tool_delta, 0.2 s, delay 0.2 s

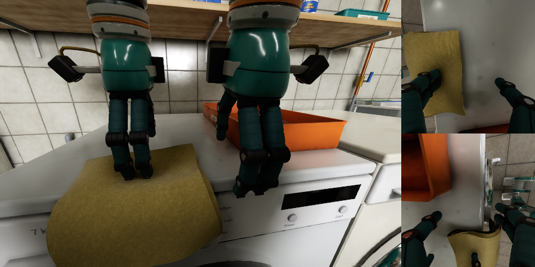R 48 90 182, -4 97 23, 16 23 -96, 97, tips 0 -58 146, 12 57 146, -12 56 147. L -94 89 211, -3 99 16, -17 -17 97, 100, tips 0 59 146, 12 -58 146, -12 -59 146. Base. Head -10 18. Camera 118, 0 31 95, 100 0 0

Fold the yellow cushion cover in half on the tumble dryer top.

R500500500500500500501t500499500i500500500m500500500 L500515504500500500499t500500500i500500501m500501501 B500500500
